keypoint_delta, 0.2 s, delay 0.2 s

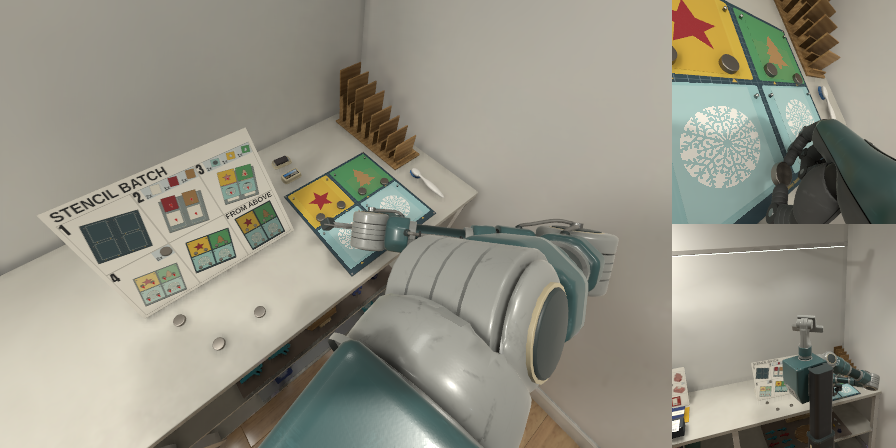R 119 646 371, 20 98 -6, 29 -1 96, 13, tips 17 27 106, 18 65 108, 7 45 64, -10 42 57, -22 41 52. Base. Head -49 57. Camera 673, 0 84 54, 100 0 0

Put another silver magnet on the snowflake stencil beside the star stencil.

R500519501503500513495500489t500502499i501495498m500499501r500500500l500500500 B500500500
